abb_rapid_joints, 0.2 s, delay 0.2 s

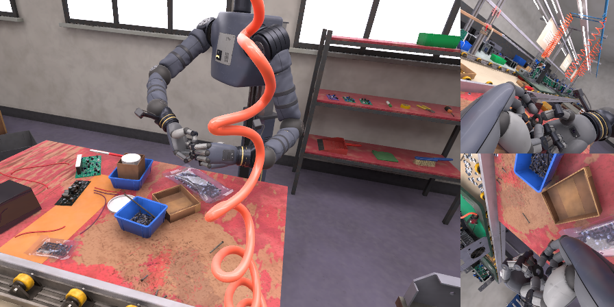R joints 55 -7 -85 64 -68 37 -85, 394 330 963, -45 88 17, 20 29 -94, 9, tips 18 31 106, 17 65 107, 6 44 69, -10 41 61, -21 40 55. L joints -23 10 35 108 112 -57 -18, 403 319 961, 45 -87 -17, -87 -39 -31, 9, tips 17 -30 107, 18 -63 108, 6 -44 68, -10 -42 61, -22 -40 55. Torso joints 754. Camera 733 1003 1330, -50 -73 -45, -84 53 8
T_ROB_R: MoveAbsJ [55.5,-7.3,-85.4,64.2,-68.4,36.5,-85.5], vmax, fine, tool0;
T_ROB_R: g_MoveTo 8.9;
T_ROB_R: Set_thumb [17.7,30.6,105.9];
T_ROB_R: Set_index [17.5,65.3,107.4];
T_ROB_R: Set_middle [6.5,43.8,68.6];
T_ROB_R: Set_ring [-9.9,41.2,61.0];
T_ROB_R: Set_little [-21.4,40.1,55.3];
T_ROB_L: MoveAbsJ [-23.1,10.3,35.0,107.6,112.0,-56.6,-18.3], vmax, fine, tool0;
T_ROB_L: g_MoveTo 8.9;
T_ROB_L: Set_thumb [16.6,-29.8,106.8];
T_ROB_L: Set_index [17.7,-63.2,107.8];
T_ROB_L: Set_middle [6.1,-44.0,67.6];
T_ROB_L: Set_ring [-9.9,-41.8,60.6];
T_ROB_L: Set_little [-21.8,-40.3,54.9];
Set_torso [753.5];

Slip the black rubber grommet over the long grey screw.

T_ROB_R: MoveAbsJ [55.5,-7.3,-85.4,64.2,-68.5,36.5,-85.4], vmax, fine, tool0;
T_ROB_R: g_MoveTo 6.5;
T_ROB_R: Set_thumb [17.7,32.4,105.1];
T_ROB_R: Set_index [17.4,63.8,106.8];
T_ROB_R: Set_middle [6.5,43.8,69.0];
T_ROB_R: Set_ring [-10.0,40.8,61.3];
T_ROB_R: Set_little [-21.1,40.1,55.3];
T_ROB_L: g_MoveTo 19.8;
T_ROB_L: Set_thumb [16.7,-22.3,107.2];
T_ROB_L: Set_index [16.7,-71.0,107.8];
T_ROB_L: Set_middle [6.1,-44.0,70.6];
T_ROB_L: Set_ring [-9.9,-40.8,62.6];
T_ROB_L: Set_little [-21.3,-39.8,56.4];
